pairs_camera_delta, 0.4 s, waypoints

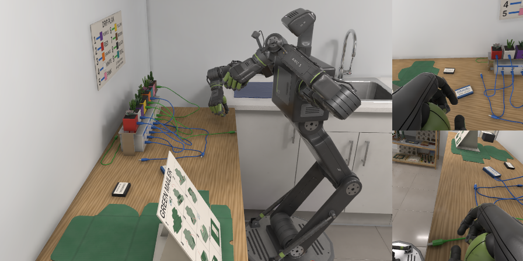R 146 -71 1812, 40 89 23, -39 39 -84, 9, tips 17 30 106, 18 64 108, 7 43 74, -10 40 66, -21 39 60. L 140 -157 1381, -17 66 73, 91 -17 37, 9, tips 17 -30 107, 18 -64 108, 6 -43 74, -10 -40 66, -21 -39 60. Base. Camera 764, -1 -91 -41

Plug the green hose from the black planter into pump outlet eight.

R: position x=+17 y=+54 z=+2 rotation rx=-0.2 ry=-8.1 rz=-3.7 grip=+1 thumb thumb_x=+0 thumb_y=-1 thumb_z=+0 index index_x=+0 index_y=+1 index_z=+0 middle middle_x=+0 middle_y=+0 middle_z=+0 ring ring_x=+0 ring_y=+1 ring_z=-1 little little_x=+0 little_y=+0 little_z=+0 | L: position x=+0 y=+0 z=+0 grip=-1 thumb thumb_x=+0 thumb_y=+0 thumb_z=+0 index index_x=+0 index_y=+0 index_z=+0 middle middle_x=-1 middle_y=+0 middle_z=+0 ring ring_x=+0 ring_y=+0 ring_z=+0 little little_x=+0 little_y=+0 little_z=+0 | base forward=+0 left=+0 turn_left=+0.0
